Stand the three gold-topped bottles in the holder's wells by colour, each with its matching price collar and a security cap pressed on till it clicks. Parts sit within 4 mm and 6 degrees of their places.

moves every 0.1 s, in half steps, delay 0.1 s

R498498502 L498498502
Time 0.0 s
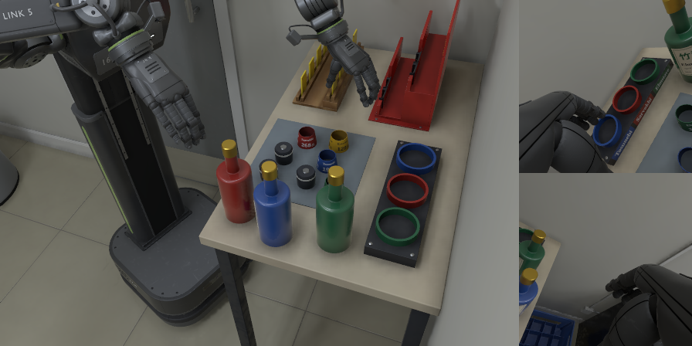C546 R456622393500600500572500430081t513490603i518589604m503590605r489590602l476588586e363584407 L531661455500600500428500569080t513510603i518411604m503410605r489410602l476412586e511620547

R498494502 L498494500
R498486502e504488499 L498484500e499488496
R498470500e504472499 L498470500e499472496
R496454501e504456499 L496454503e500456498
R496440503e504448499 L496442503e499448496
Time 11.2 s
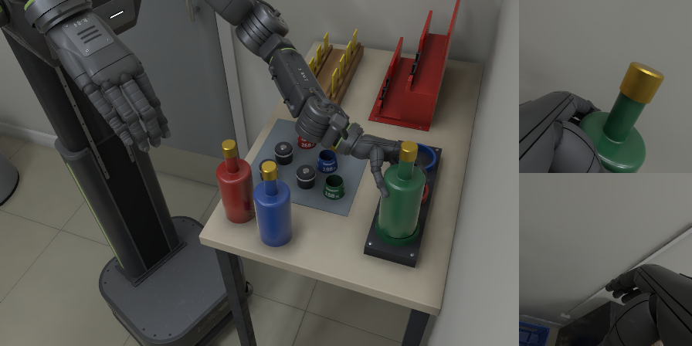C546 R455586354500600500572500430081t513490603i518589604m503590605r489590602l476588586e361548369 L549670395531543415406500466064t511498605i517422606m503421605r489422602l477423591e486643494

hold
hold
hold
hold
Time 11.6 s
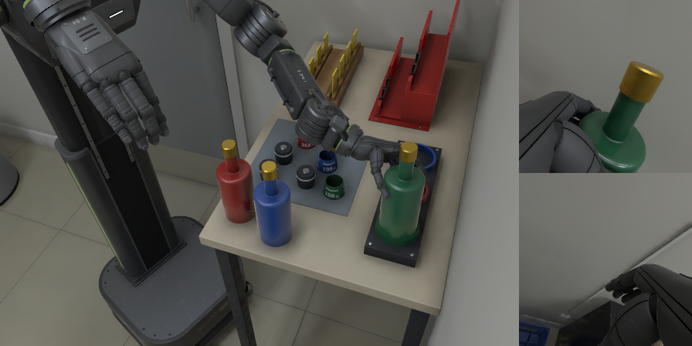C546 R455586355500600500572500430081t513490603i518589604m503590605r489590602l476588586e361548369 L549670395531543415406500466064t512498605i517422606m503421605r489422602l477423591e485643494

L496498501
L496500501
L498502498
L498502500
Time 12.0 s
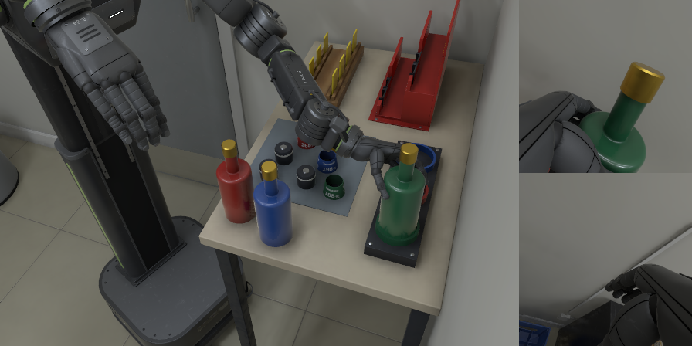C546 R455586355500600500572500430081t513490603i518589604m503590605r489590602l476588586e361548369 L549671395531543415406500466064t511498605i517422606m503421605r489422602l477423591e485643493

L498504500
L496504501
L496506499
L498504498
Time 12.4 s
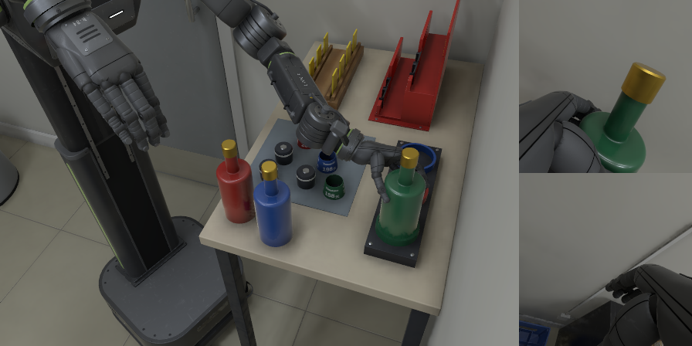C546 R455586355500600500572500430081t513490603i518589604m503590605r489590602l476588586e361548369 L549673395531543415406500466064t511498605i517422606m503421605r489422602l477423591e485643492

L498504498
L498502500t508456491i500522500
hold
hold
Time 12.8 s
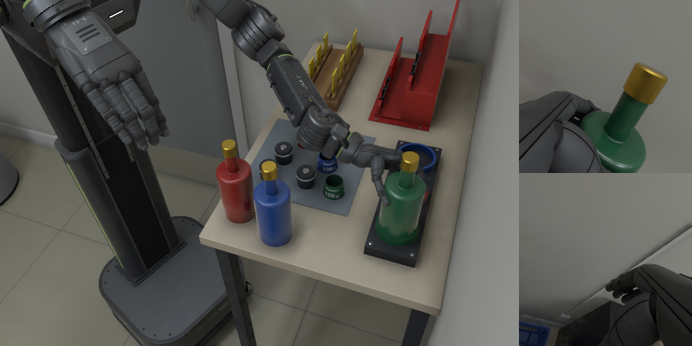C546 R455586355500600500572500430081t513490603i518589604m503590605r489590602l476588586e361548369 L549674394531543415406501466064t512498605i518422606m503421605r489422602l477423591e484643491

hold
L498500500t505466495i499517500m500510499r500507501
L498498500t501488500i500506500m500504500r500502500
Lt500501500i500499500m500499500r500499500
Lt500501500i500499500m500499500r500499500l500499499
Lt500501500i500498500m500498500r500498500l500498499
L496498503t500501500i500498500m500498500r500498500l500497499
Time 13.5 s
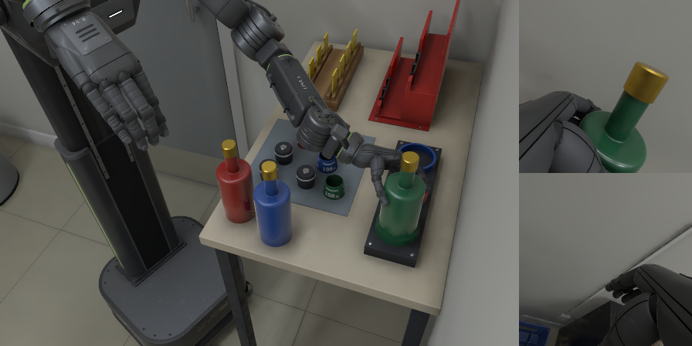C546 R455586355500600500572500430081t513490603i518589604m503590605r489590602l476588586e362548369 L550674394531543415406501466069t512501604i518419605m503419605r489420602l477423591e484643491

L494494513t500505500i500495500m500494500r500493500l500493497
L490490528t501507499i500494499l500493497
L479478553t501505500i499495499r500495500e511506563
L468466575e513506591
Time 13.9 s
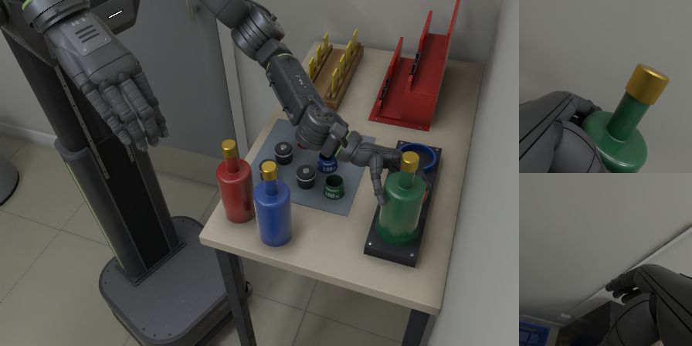C546 R455586354500600500572500430081t513490603i518589604m503590605r489590602l476588586e362548369 L549674395531543415406500466079t512505604i518414605m503414605r489414602l477417588e484644493

L446468590498504500500t500501500i500500501e510506612
L424476592498510500500e501504619
L403490583500514500500e490504613
L387502571500518500500e480504602
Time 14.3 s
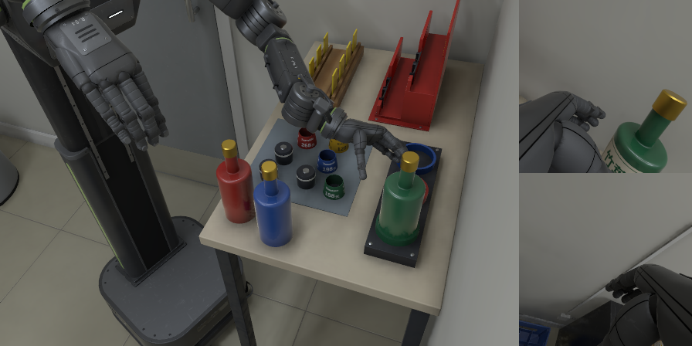C546 R455586355500600500572500430081t513490603i518589604m503590605r489590602l476588586e362548369 L541669409530542414406500467080t513508604i518413605m503413605r489412602l476414587e486645511

L377510562500520500500e475504590
L375512556500520500500e471502583
L372512553500520500500e472500575
L372512551498520500500e471498569
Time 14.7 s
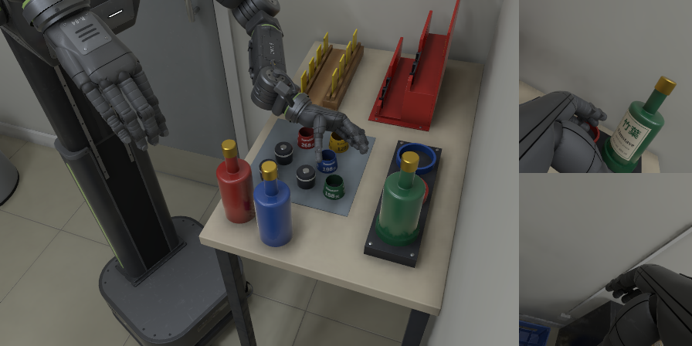C546 R455586355500600500572500430081t513490603i518589604m503590605r489590602l476588586e362548369 L521670420521543412403500477080t513508604i518415606m503413605r489412602l476414587e482646527

L372512549498520500500
L371512547498520500500
L369510545500522500500e465498551
L368510541500522500500e466498547
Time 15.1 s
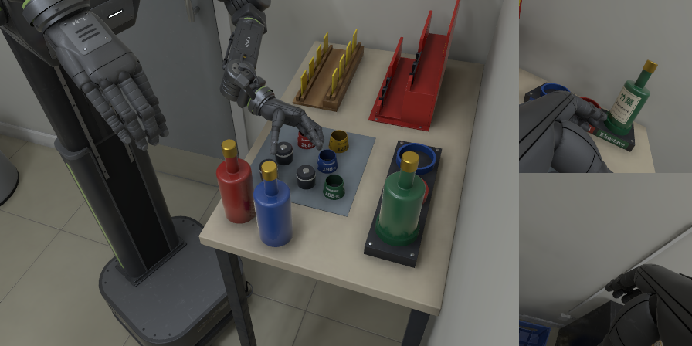C546 R455586355500600500572500430081t513490603i518589604m503590605r489590602l476588586e362548369 L497672429509543410401500490080t513508604i518415606m503413605r489412602l476414587e475645541

L376510540500520500500e467498541
L388510534500518500500e468500533
L413506527498514500500e473500524
L440504519e482500517
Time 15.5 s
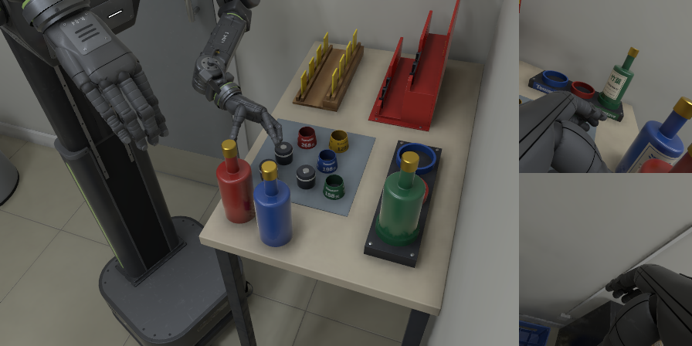C546 R455586355500600500572500430081t513490603i518589604m503590605r489590602l476588586e362548369 L478674435500543410400500500080t513508604i518415606m503413605r489412602l476414587e471645546

L467502511498506500500e491500507
hold
L494500503
hold
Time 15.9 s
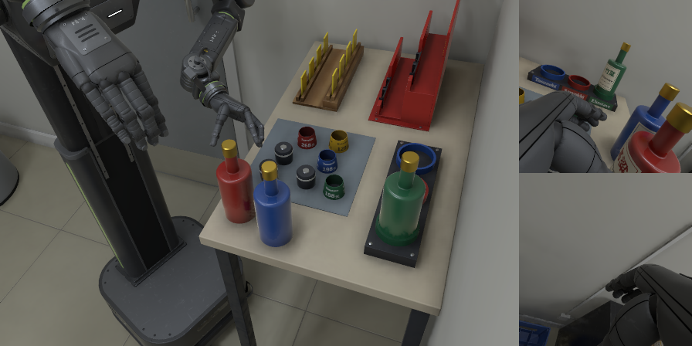C546 R455586355500600500572500430081t513490603i518589604m503590605r489590602l476588586e362548369 L470674437496542409400500504080t513508604i518415606m503413605r489412602l476414587e468645548

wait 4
L498498502
hold
hold
hold
L497504490
L497512476
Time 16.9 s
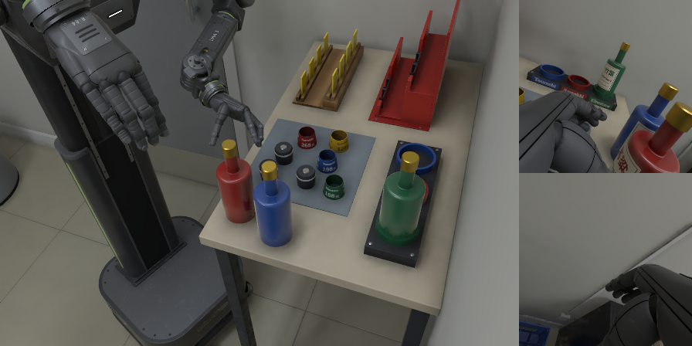C546 R455586355500600500572500430081t513490603i518589604m503590605r489590602l476588586e362548369 L470674437496542409400500504080t513508604i518415606m503413605r489412602l476414587e468645548

L498522456
L497528440
L496532430
L496532428
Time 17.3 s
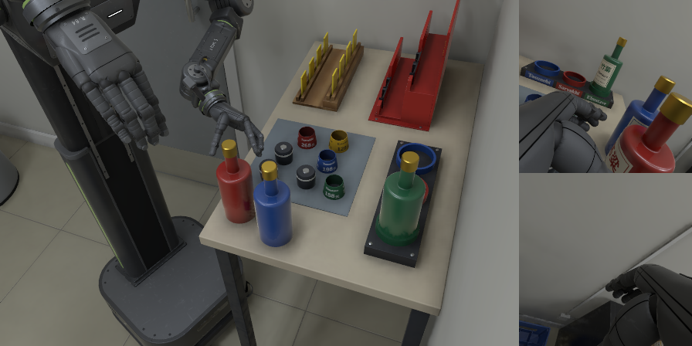C546 R455586355500600500572500430081t513490603i518589604m503590605r489590602l476588586e362548369 L470677431496542409400500504080t513508604i518415606m503413605r489412602l476414587e466650543

L496526440e489530439
L496520456
L497512476
hold
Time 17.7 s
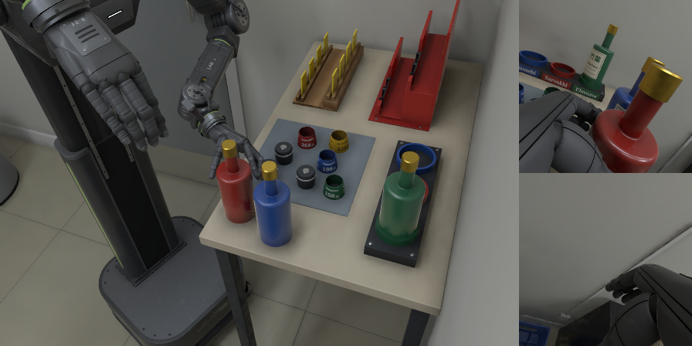C546 R455586354500600500572500430081t513490603i518589604m503590605r489590602l476588586e362548369 L469682420496542409400500504080t513508604i518415606m503413605r489412602l476414587e463656533

hold
Lt500495500m500503500r500504500l500502501
L498498500t500493500m500506500r500506500l500504502
Lt500494500r500506500
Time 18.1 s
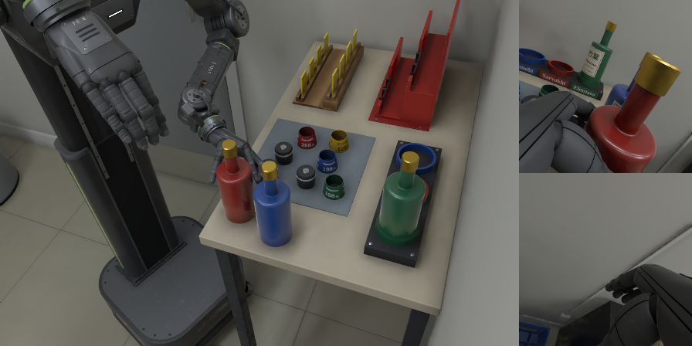C546 R455586355500600500572500430081t513490603i518589604m503590605r489590602l476588586e362548369 L469683419496542409400500504080t513507604i518414605m503413605r489413602l477415587e463656531

Lt500494500m500506500r500506500
Lt500493500m500505500r500506500l500501501
L498500500t500498500m500501500r500502500l500502501
Lt500482500i500508502m500505500r500502501
Lt502465496i499518503m500510500l500502501
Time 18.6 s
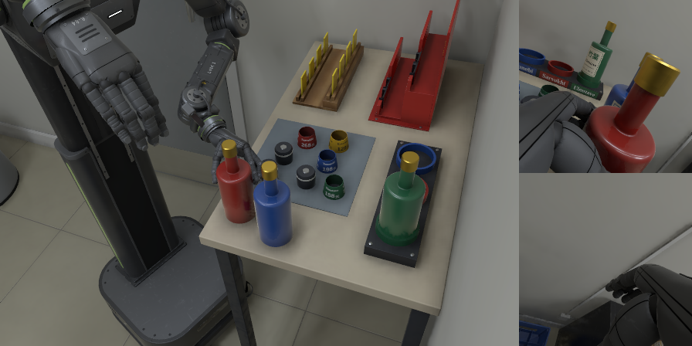C546 R455586355500600500572500430081t513490603i518589604m503590605r489590602l476588586e362548369 L469683418496542409400500504071t513500604i518414605m503419605r489421602l476419589e463656531

L498498500t503453491i499524503m500514500r500505501
L498488500500498500500t503454490r500506500
L498472500500496500500t503453489m501513499l500501500
L498442502500494500500t504452488m501512499r500505500
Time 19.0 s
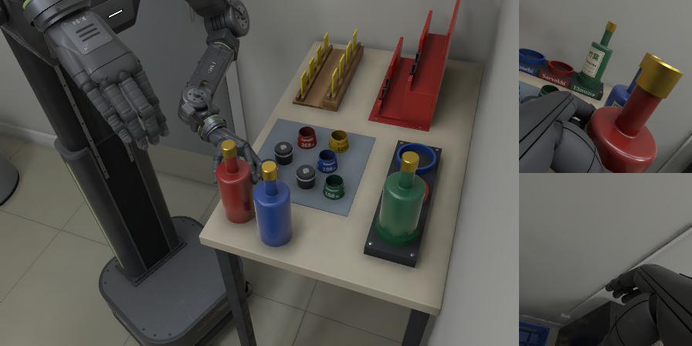C546 R455586355500600500572500430081t513490603i518589604m503590605r489590602l476588586e362548369 L470683419496542409400500504067t512500605i517418606m503422605r489423602l476421590e463656531

L507414507500490498500t507452489i500518502e516494496
L535406519500488498500
L567414531500486498500t511452489i500518501r501506500
L600438534498486500500
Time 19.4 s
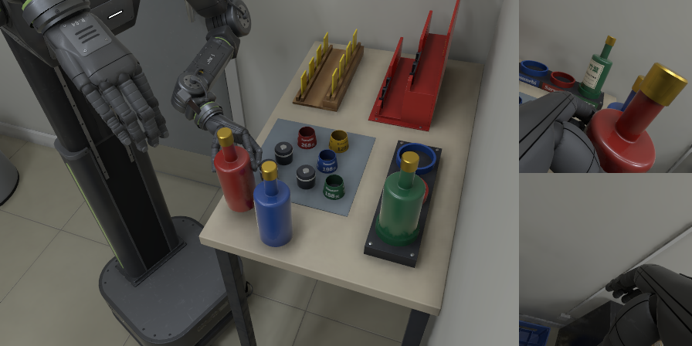C546 R455586354500600500572500430081t513490603i518589604m503590605r489590602l476588586e362548369 L471672419501543410400500499067t508500604i517420607m503422605r489423602l477422590e465655531

L618460534498486500500e554458523
L627478526498484500500m500511499r500502500e553460515
L630486518500484498500e549464505
L631490510500484498500e544470496
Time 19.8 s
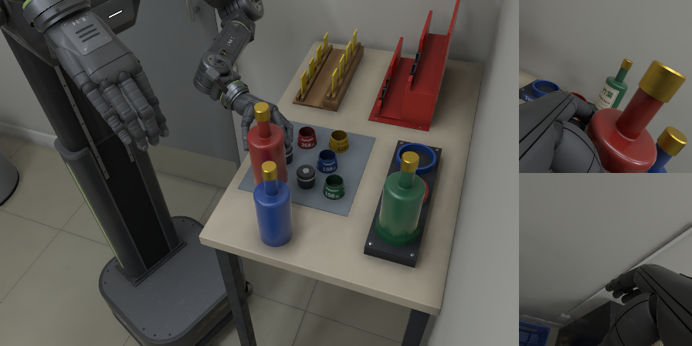C546 R455586355500600500572500430081t513490603i518589604m503590605r489590602l476588586e362548369 L493664424509543410401499489067t511500604i517419607m502422605r489423602l476422590e476648536

L632492503500484498500e540474486
L631496498500484500500e537478477
L631498496500484500500e534484467
L630500492500484500500e531488459
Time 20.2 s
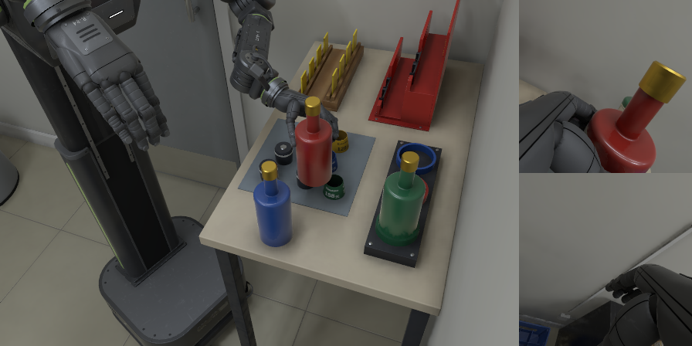C546 R455586355500600500572500430081t513490603i518589604m503590605r489590602l476588586e362548369 L514664424516543411402500482067t511500604i517419607m502422605r489423602l476422590e481644534

L630500488500484498500t509451488i500517501r500503500e529490451
L629502484500486498500e530490441
L627504482500486498500e527492434
L619506483500486500500e524494430
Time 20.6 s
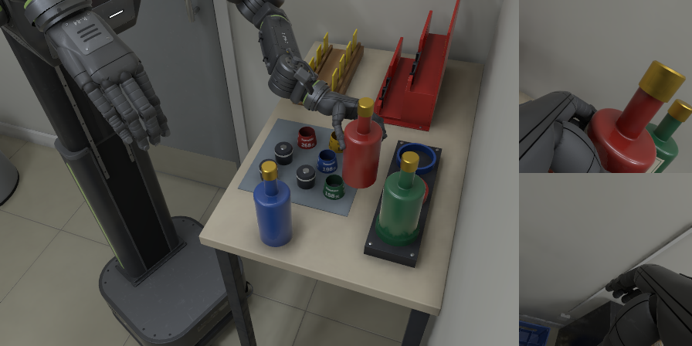C546 R455586355500600500572500430081t513490603i518589604m503590605r489590602l476588586e362548369 L537665422524542413404500474067t511500604i516419607m502422605r489423602l476422590e486642527

L605510485500486500500r500501500e518496429
L573514490e512498442
L542518494e504502457
L514512498e500502474
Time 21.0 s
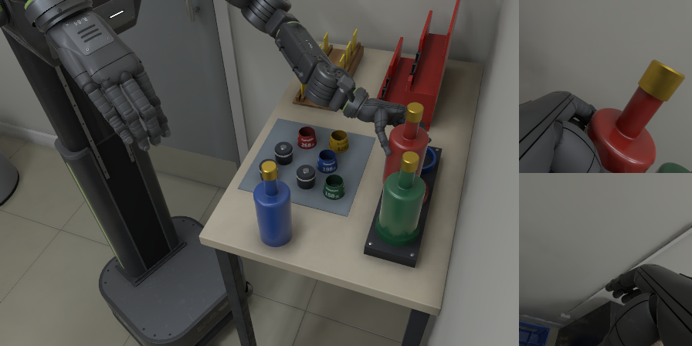C546 R455586355500600500572500430081t513490603i518589604m503590605r489590602l476588586e361548369 L556668419530542414406500467067t512500604i516419607m502422605r489423602l476422590e489641516

Le500502484
Lr500503501
hold
L496496503
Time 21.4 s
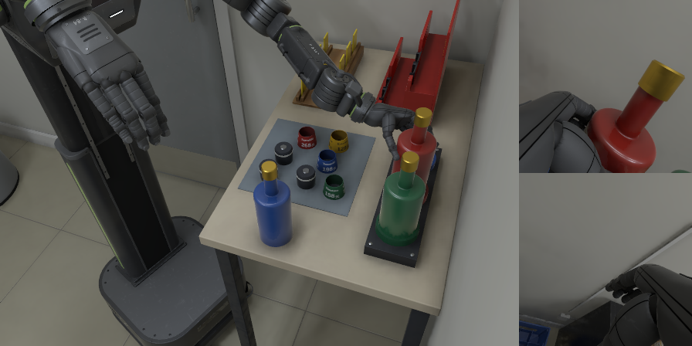C546 R455586355500600500572500430081t513490603i518589604m503590605r489590602l476588586e361548369 L559670418531542415406500466067t512500604i516419607m502422605r488423602l476422590e489642514

Lr500505500
L498496500
L498496498
L498500498r501502500
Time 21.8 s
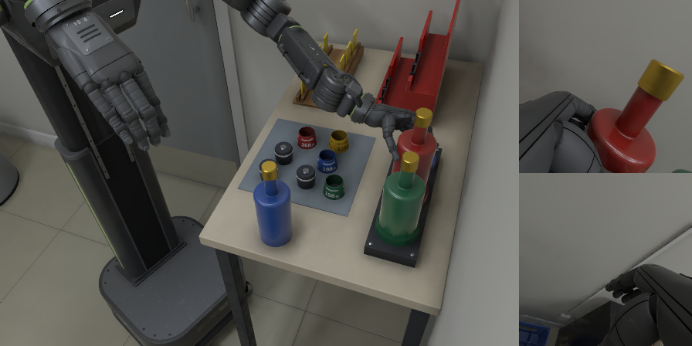C546 R455586355500600500572500430081t513490603i518589604m503590605r489590602l476588586e361548369 L559670418531542415406500466067t512500604i516419607m502422605r488424602l476422590e489642514

L498502500
L498506500
L496508503
L496508503
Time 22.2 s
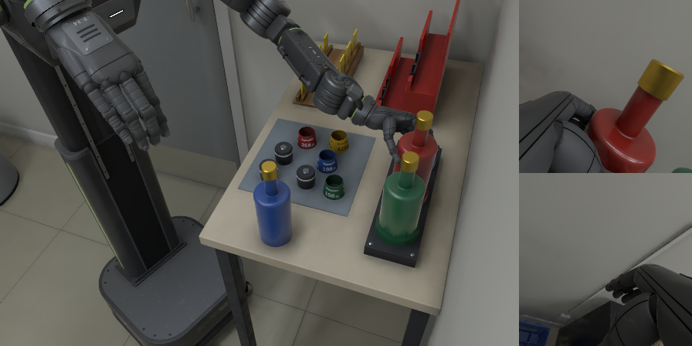C546 R455586355500600500572500430081t513490603i518589604m503590605r489590602l476588586e361548369 L559672418531542415406500466067t512500604i516419606m502422605r489423602l476422590e488642513

L496508503500498500500r500504500
L496506503
L494508503
L494506503r500502500
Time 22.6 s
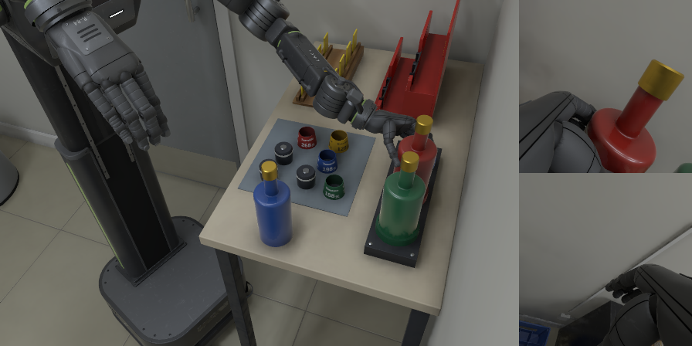C546 R455586355500600500572500430081t513490603i518589604m503590605r489590602l476588586e361548369 L559674418531542415406500465067t512500604i516419607m502422605r488424602l476422590e487643512

L494504503
L496502503
hold
hold
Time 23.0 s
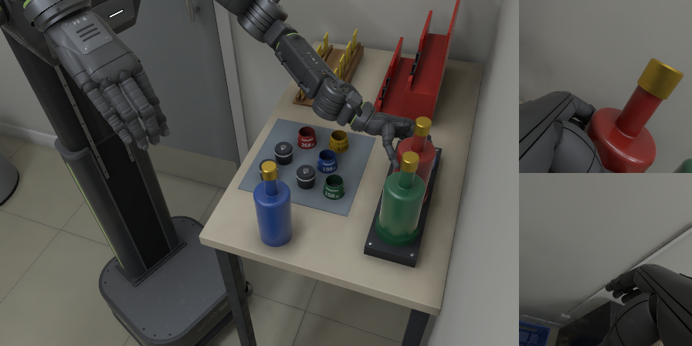C546 R455586355500600500572500430081t513490603i518589604m503590605r489590602l476588586e361548369 L559676418531542415406500465067t513500605i516419606m502422605r488423602l476422590e486644511

Lt505452488i501517501r500503500
hold
hold
L498500498t503462495i500513502m501509500r500501500l500501501
L498498498t501487500i500504501m500503500l500500501
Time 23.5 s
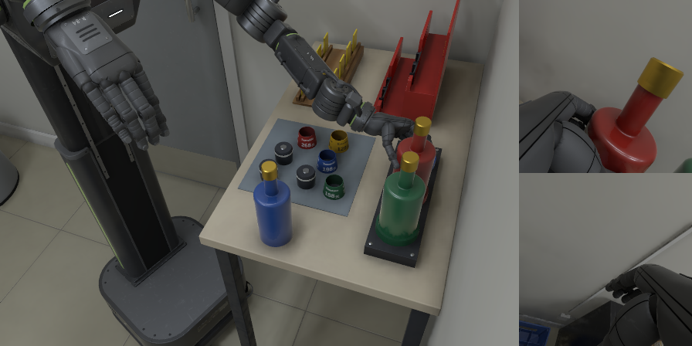C546 R455586355500600500572500430081t513490603i518589604m503590605r489590602l476588586e362548369 L559676418531542415406500465067t514500605i517418606m502422605r488423602l476422590e486644511

Lt500501500i500499500m500499500r500499500l500499500
Li500498500m500499500r500499500
L498498500t501501500m500498500r500498500l500497499
L496498503t501501500m500498500r500497500l500497499
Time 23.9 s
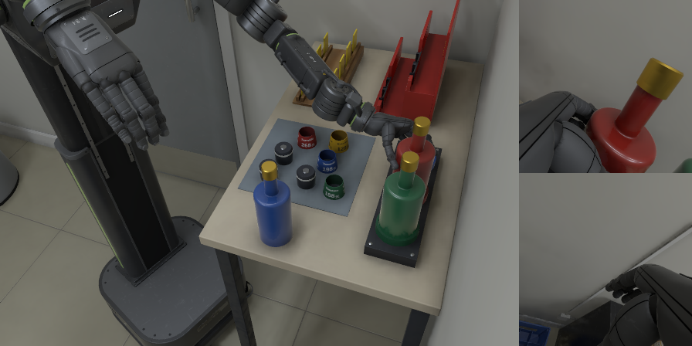C546 R455586355500600500572500430081t513490603i518589604m503590605r489590602l476588586e362548369 L559676418531542415406500465072t512503604i517417606m502420605r488422602l476421590e486644511

L493494511t501505500i500499500m500493500r500493500l500494497
L488490526t501507499i501496499r501493500l500493496
L477476554t500505499i501495498m501495500r501493500
L464466576t500501500l500497498
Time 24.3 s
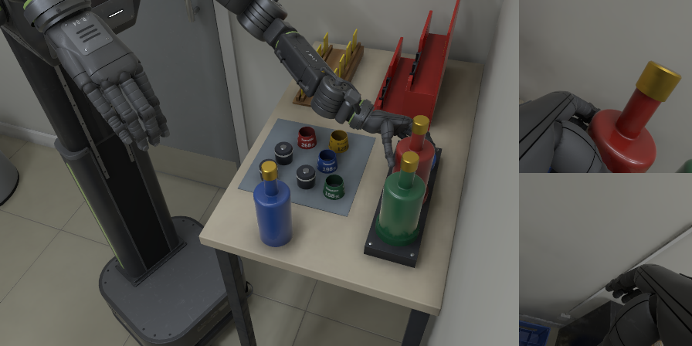C546 R455586355500600500572500430081t513490603i518589604m503590605r489590602l476588586e362548369 L558675420531542415406500465080t513509604i517414605m502414605r489415602l477416588e486644513

L438470577500502500500
L410486561500506500500
L385500530e452524561
L369508502500508498500i500497499e445536536
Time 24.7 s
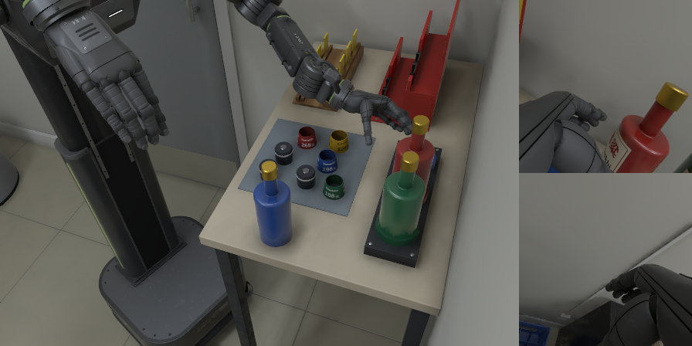C546 R455586355500600500572500430081t513490603i518589604m503590605r489590602l476588586e362548369 L547671432530543415406500467080t513509604i518415605m503413605r489412602l477416588e484643528

L362510483500508498500t499500500i500498499e444540516
L359508476500508500500e446536506
L359508472498508500500e445536498
L359506472498508500500e444536492
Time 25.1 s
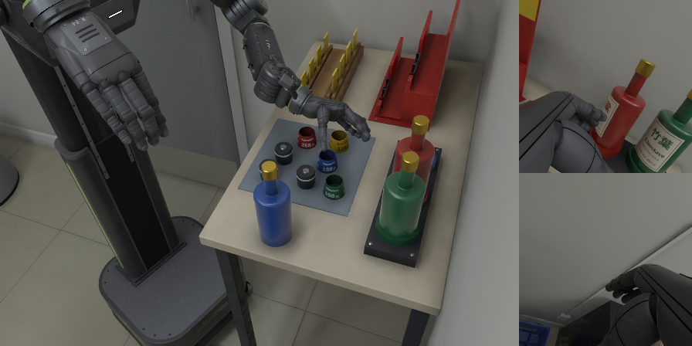C546 R455586355500600500572500430081t513490603i518589604m503590605r489590602l476588586e362548369 L524673430527543414404500471080t513509604i517416606m503413605r489412602l477416588e475649533

L359506472498508500500i500497499e442536488
L361504471500508500500e441536482
L368504470500508500500e441534480
L381502473500508500500e445530480
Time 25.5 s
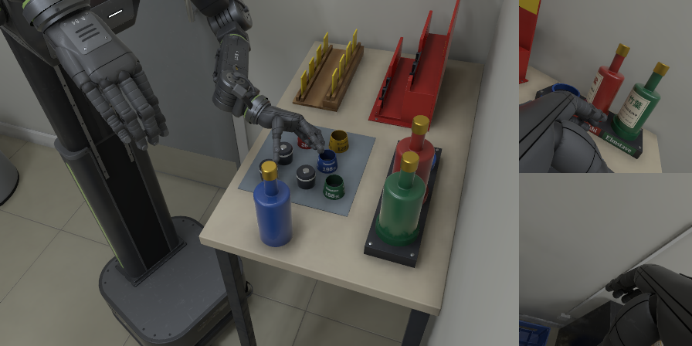C546 R455586355500600500572500430081t513490603i518589604m503590605r489590602l476588586e362548369 L497674424523543412403500475080t512509604i517416606m503413605r489412602l477416588e462657531

L408502479e457522482
L436500487
L465500493498502500500
hold
